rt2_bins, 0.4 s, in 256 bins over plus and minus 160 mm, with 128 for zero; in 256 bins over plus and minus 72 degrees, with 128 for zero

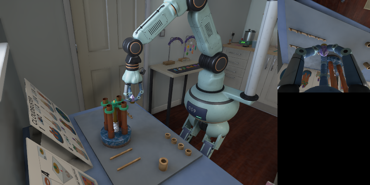R 469 -105 122, 1 0 -100, 23 97 1, 17, tips 0 -16 147, 15 9 147, -14 8 146. Base. Camera 896 515 509, -54 -72 -43, -80 60 1

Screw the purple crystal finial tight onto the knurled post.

0 182 143 187 125 126 185 251 128 128 128 127 128 128 129 128 127 128 128 128
